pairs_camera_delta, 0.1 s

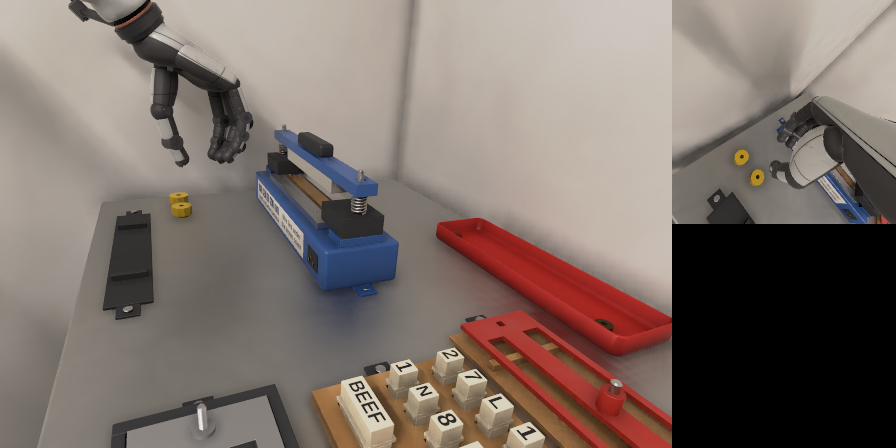R -225 -119 700, -4 93 37, 71 -24 66, 39, tips 22 36 176, 30 96 178, 6 96 178, -18 97 173, -39 100 155. Base. Camera 266, 5 -93 -38

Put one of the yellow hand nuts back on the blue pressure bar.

position x=-28 y=+21 z=+21 rotation rx=+0.0 ry=-2.5 rz=-0.5 grip=+1 thumb thumb_x=+0 thumb_y=+0 thumb_z=+0 index index_x=+0 index_y=+1 index_z=+0 little little_x=+0 little_y=+0 little_z=+0 | base forward=+0 left=+0 turn_left=+0.0
